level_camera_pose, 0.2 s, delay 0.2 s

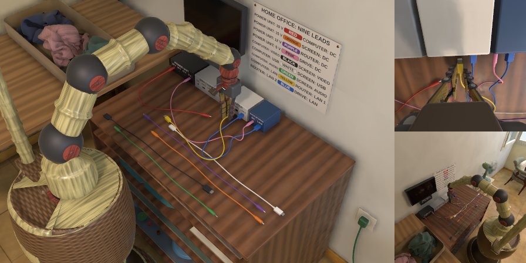R 95 1322 1403, 0 100 -1, 67 -1 -74, 14. Base. Camera 2063, -2 71 70, 100 2 0
R524831601500600499567499426014 B500500500

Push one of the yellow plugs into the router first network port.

R525831602500600500567499426004
